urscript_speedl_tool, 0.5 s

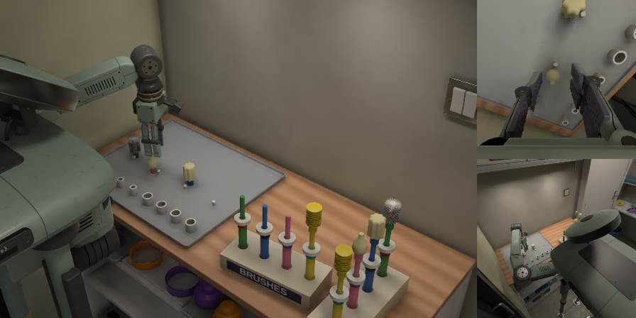R -239 889 1363, 1 100 0, -24 0 -97, 44. Base. Camera 993, -1 57 82, 100 2 0

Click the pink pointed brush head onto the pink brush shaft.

speedl(in_tool([-0.029, -0.013, 0.011, 0.00, 0.00, 0.00]), a=5)
rq_move(162)
set_base([0.000, 0.000, 0.000])
